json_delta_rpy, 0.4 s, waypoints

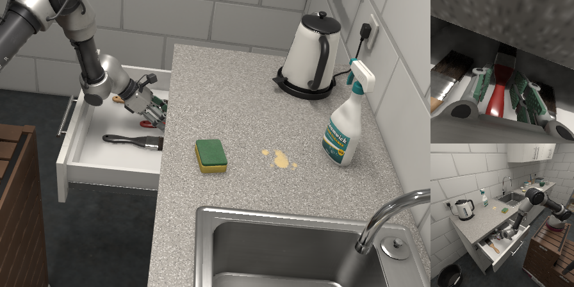R 728 435 175, 77 7 -64, 8 -100 -1, 45. Camera 734 -918 1186, 9 78 -62, 99 0 14

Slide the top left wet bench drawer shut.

{"arm": {"position": {"x": -21.7, "y": 3.2, "z": 34.6}, "rotation": {"roll": 2.1, "pitch": -0.3, "yaw": -1.7}}}
